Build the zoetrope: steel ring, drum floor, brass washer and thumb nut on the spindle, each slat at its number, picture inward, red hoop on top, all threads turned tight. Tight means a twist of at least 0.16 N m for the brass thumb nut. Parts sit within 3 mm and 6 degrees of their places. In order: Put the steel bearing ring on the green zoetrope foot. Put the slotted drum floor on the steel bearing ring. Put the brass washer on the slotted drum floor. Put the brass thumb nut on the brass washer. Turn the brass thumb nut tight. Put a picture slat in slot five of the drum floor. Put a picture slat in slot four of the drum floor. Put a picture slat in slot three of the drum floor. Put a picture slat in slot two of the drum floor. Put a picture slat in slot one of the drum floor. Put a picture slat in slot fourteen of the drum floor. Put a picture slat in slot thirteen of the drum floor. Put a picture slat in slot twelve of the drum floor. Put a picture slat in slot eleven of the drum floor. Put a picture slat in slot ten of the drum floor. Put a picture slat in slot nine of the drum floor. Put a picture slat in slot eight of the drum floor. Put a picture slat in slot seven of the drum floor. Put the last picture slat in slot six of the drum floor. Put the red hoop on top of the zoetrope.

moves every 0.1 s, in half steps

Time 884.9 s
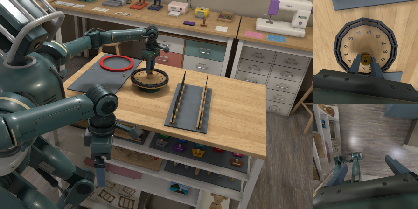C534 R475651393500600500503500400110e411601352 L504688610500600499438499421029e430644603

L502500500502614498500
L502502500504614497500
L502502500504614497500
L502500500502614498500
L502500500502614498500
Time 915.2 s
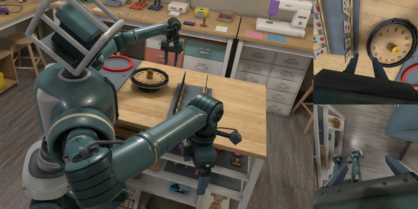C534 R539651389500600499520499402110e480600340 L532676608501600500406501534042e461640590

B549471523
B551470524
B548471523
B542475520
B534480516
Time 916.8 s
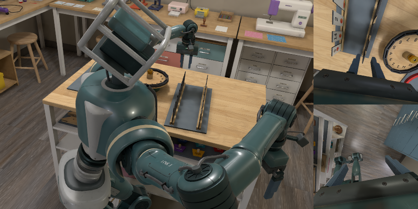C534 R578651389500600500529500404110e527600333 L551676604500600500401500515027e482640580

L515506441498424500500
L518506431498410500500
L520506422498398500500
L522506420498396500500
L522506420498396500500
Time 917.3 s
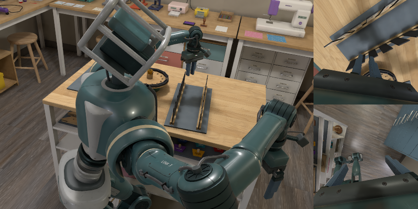C534 R578651389500600500529500404110e527600333 L556677585500600500423500436020e483642580

L520506420498394500500
L520506420498394500500
L522508418498394500500
L522508420498396500500e529500492
L520506420498396500500e535500489
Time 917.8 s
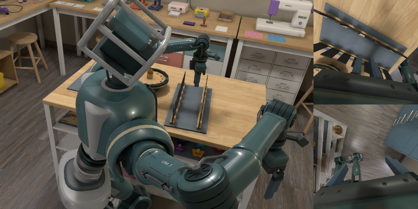C534 R578651389500600500529500404110e527601333 L561679565500600500501500400020e490644578

L520504422500396500500
L522506420498394500500e542498483
L520508422498398500500e540488484
L519510428500406500500
L515514441500420500500
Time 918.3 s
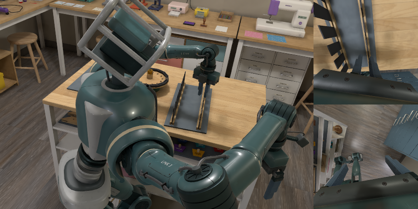C534 R578652389500600500529500404110e527601333 L567681542500600501587501450020e501644573

L512514460498444498500
L507514477498468498500
L502508490500486500500
hold
hold
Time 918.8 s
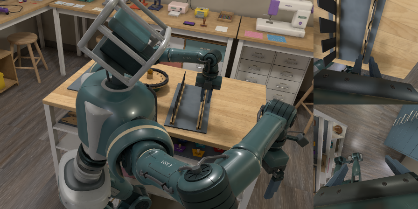C534 R578651389500600500529500404110e527601333 L568684535500600500597500477020e504645571

hold
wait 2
L496510501
L494522503500498502500
L492538503
L494550503
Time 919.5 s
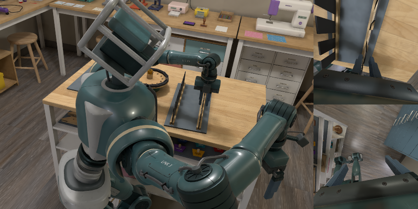C534 R578651389500600500529500404110e527601333 L567690536499600500597501477020e503647572

L496550503
L498540502
L500522500
hold
hold
L500500500500500500480
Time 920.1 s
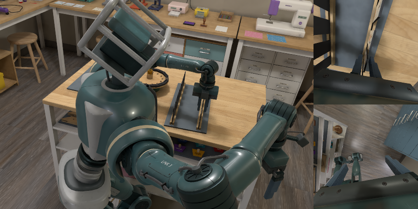C534 R578651389500600500529500404110e527601333 L567697536499600500597501477020e502650572

hold
hold
hold
hold
hold
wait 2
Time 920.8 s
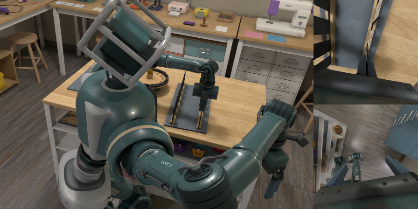C534 R578651389500600500529500404110e527601333 L567697536499600500597501477003e502650572

L500484500
L500468500
L500462498
L498458500
L497436505
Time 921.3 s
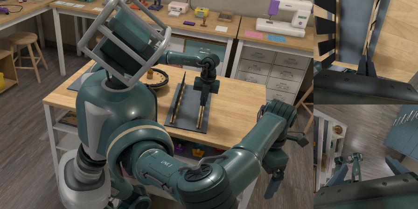C534 R578651389500600500529500404110e527601333 L566688536499600500597501477003e503648572

L494412511500502500500e501442504
L486410526500506500500e483426509
L475422546500508500500e464434516
L460450571500510500500e441458523
L449474593500512500500
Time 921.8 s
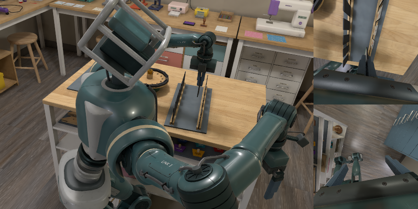C534 R578651389500600500529500404110e527600333 L560668549500600501596501471003e495633576

L443492606500514500500
L442500612500516500500
L440502612500516500500
L440502608500516500500
L443506604502512500500
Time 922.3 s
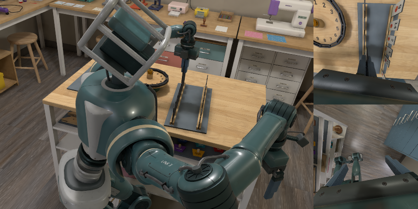C534 R578651389500600500529500404110e527600333 L544668579500600500590500457003e474635581

L448512597502510500500
L453526578
L460536555
L465536536
L469532523
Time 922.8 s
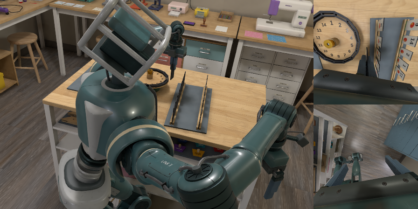C534 R578651389500600500529500404110e527600333 L532676595500600500589500455003e461638581

L478520514
L485510506
L492504503
hold
hold
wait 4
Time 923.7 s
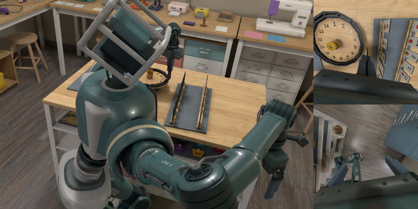C534 R578651389500600500529500404110e527600333 L529678597500600500589500454003e457638581

L493502505500502502500
L487506510501502504500
L484512513501500504500
L483514511501500504500
L487516506
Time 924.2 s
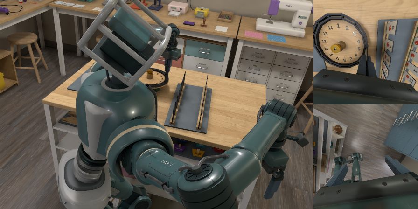C534 R578651389500600500529500404110e527600333 L526680599497600501589503454003e456638581

L494516499
L500514498
L500508498
L500504500
hold
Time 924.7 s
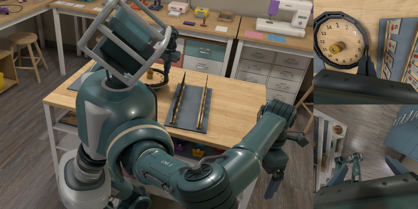C534 R578651389500600500529500404110e527600333 L525683599497600501589503454003e455639581

hold
hold
L502504500
L500508498
L497506490502510502500
L491502481502524502500
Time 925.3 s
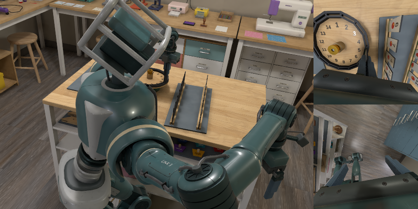C534 R578651389500600500529500404110e527600333 L525684598496600501587504451003e454639581

L482500472502538502500
L477500467502546502500
L478500473503542504500
L481500481501532504500
L490500489500516502500
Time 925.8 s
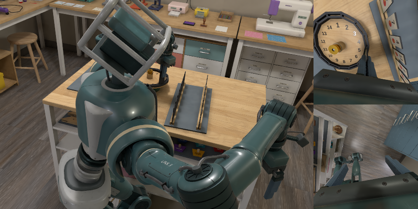C534 R578651389500600500529500404110e527600333 L520684591495600505563507423003e448639580

L497502496
hold
L500500500
L500500500500500500511
hold
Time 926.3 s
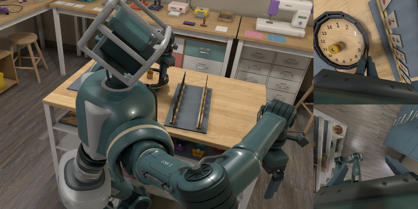C534 R578651389500600500529500404110e527600333 L520684591495600505563507423012e448639580

L500500500
hold
L500498500500500500508
L500488500
L500474500
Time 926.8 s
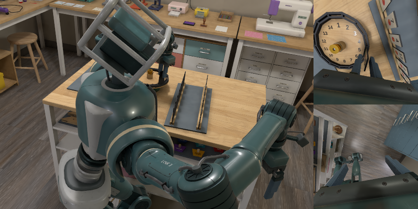C534 R578651389500600500529500404110e527600333 L519683591495600505563507423022e448639580

L504454499500498500500
L510440498498492498500
L529444493498474498500
L553458488497454496497
Re500500502 L578490484495438495500e570490507
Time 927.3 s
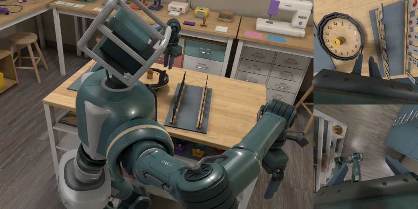C534 R578651389500600500529500404110e527600333 L528670589497600502580504441019e457638581

L591520484495430493500
L581548486497440494500
L563564488499458496500
L542558494500478498500
L522542497500492498500
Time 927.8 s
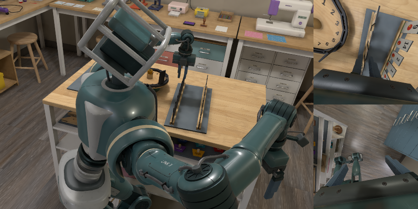C534 R578651389500600500529500404110e527600333 L545683586499600500597501477019e471638581

L508522497
hold
L500500500
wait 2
L500508500
L500520498502500502500
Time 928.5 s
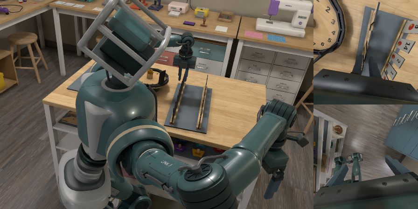C534 R578651389500600500529500404110e527600333 L546686585500600500597500477019e471639581

L500536498
L500548500
L498548500
L500536500
L500518500
